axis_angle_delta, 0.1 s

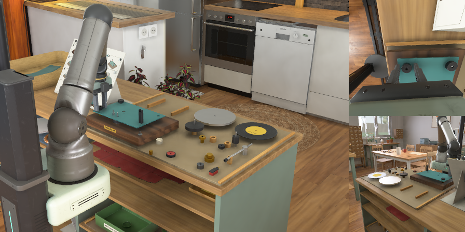R 455 349 88, 0 0 -100, 100 6 0, 37. Base. Camera -681 -1052 784, 70 60 -38, 66 -75 1

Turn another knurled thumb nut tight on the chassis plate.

position: 0.0 0.0 0.0; rotation: 0.00 0.00 1.00 27.2
base: 0.0 0.0 0.0
